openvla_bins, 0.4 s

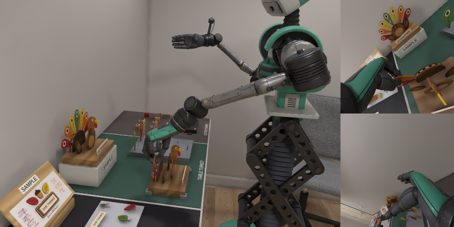R 73 -365 1591, -37 28 -89, -93 -11 35, 96, tips 15 -12 123, 21 106 124, 4 106 125, -13 107 122, -28 104 102. L -49 149 1061, -14 96 23, 98 16 -7, 0, tips 15 -41 124, 24 -53 125, 6 -54 125, -10 -38 58, -22 -41 51. Base. Camera 589, 5 -95 -30

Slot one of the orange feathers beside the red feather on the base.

128 128 128 128 128 128 255 128 128 128 128 128 128 128 128 128 128 128 128 128 128 128 129 130 131 128 128 128 0 128 128 128 128 128 128 128 128 128 128 128 128 128 128 128 128 128 128
